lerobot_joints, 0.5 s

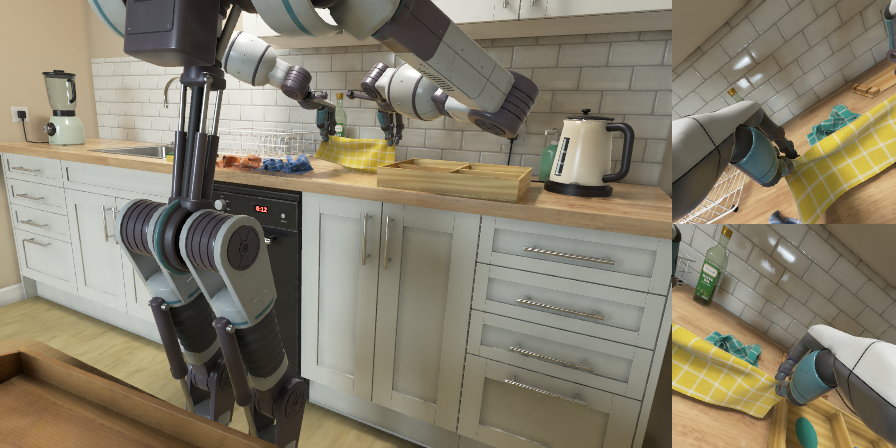R joints 67 36 -66 108 15 -76 67, 763 -70 1038, 32 -1 -95, 95 -1 32, 0, tips 22 48 153, 31 64 154, 5 59 154. L joints 108 47 -119 110 22 -55 97, 765 181 1039, 33 1 -94, -94 0 -33, 0, tips 23 -44 152, 37 -59 154, 7 -57 153. Torso joints 553. Base. Camera -654 -606 1128, 86 45 -25, 47 -88 3
{"right_j1.pos": 66.7, "right_j2.pos": 36.1, "right_j3.pos": -66.3, "right_j4.pos": 108.1, "right_j5.pos": 14.5, "right_j6.pos": -76.1, "right_j7.pos": 66.8, "right_grip.pos": 0, "right_thumb_x.pos": 22.0, "right_thumb_y.pos": 47.8, "right_thumb_z.pos": 152.9, "right_index_x.pos": 30.6, "right_index_y.pos": 64.4, "right_index_z.pos": 153.8, "right_middle_x.pos": 5.3, "right_middle_y.pos": 59.5, "right_middle_z.pos": 154.2, "left_j1.pos": 108.0, "left_j2.pos": 47.1, "left_j3.pos": -119.2, "left_j4.pos": 110.2, "left_j5.pos": 22.0, "left_j6.pos": -55.4, "left_j7.pos": 96.6, "left_grip.pos": 0, "left_thumb_x.pos": 22.7, "left_thumb_y.pos": -44.0, "left_thumb_z.pos": 152.1, "left_index_x.pos": 37.1, "left_index_y.pos": -59.1, "left_index_z.pos": 153.7, "left_middle_x.pos": 6.7, "left_middle_y.pos": -57.0, "left_middle_z.pos": 152.6, "t1.pos": 552.6, "forward.pos": 0.0, "left.pos": 0.0, "turn_left.pos": 0.0}

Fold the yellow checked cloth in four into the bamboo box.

{"right_j1.pos": 61.6, "right_j2.pos": 37.9, "right_j3.pos": -69.0, "right_j4.pos": 112.1, "right_j5.pos": -3.6, "right_j6.pos": -72.0, "right_j7.pos": 74.6, "right_grip.pos": 0, "right_thumb_x.pos": 24.6, "right_thumb_y.pos": 74.6, "right_thumb_z.pos": 141.4, "right_index_x.pos": 29.0, "right_index_y.pos": 47.9, "right_index_z.pos": 146.2, "right_middle_x.pos": 6.6, "right_middle_y.pos": 51.4, "right_middle_z.pos": 149.8, "left_j1.pos": 101.2, "left_j2.pos": 49.1, "left_j3.pos": -118.6, "left_j4.pos": 113.9, "left_j5.pos": 0.1, "left_j6.pos": -61.1, "left_j7.pos": 107.3, "left_grip.pos": 0, "left_thumb_x.pos": 24.7, "left_thumb_y.pos": -68.8, "left_thumb_z.pos": 142.3, "left_index_x.pos": 29.0, "left_index_y.pos": -45.1, "left_index_z.pos": 146.9, "left_middle_x.pos": 6.8, "left_middle_y.pos": -50.6, "left_middle_z.pos": 149.3, "t1.pos": 552.3, "forward.pos": 0.0, "left.pos": 0.1, "turn_left.pos": 0.0}
